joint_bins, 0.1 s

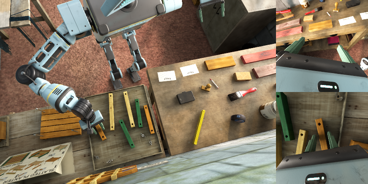R joints 91 68 -62 110 -116 71 35, 561 -375 44, 43 4 -90, 9 -100 0, 37. L joints -6 29 91 137 97 -88 133, 255 520 183, 81 -11 -58, -39 -84 -39, 110. Torso joints 313. Base. Camera 730 -250 964, -28 17 -94, 44 90 3

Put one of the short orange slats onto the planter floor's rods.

127 127 127 127 127 127 128 85 128 128 128 128 128 128 128 255 128 128 128 128
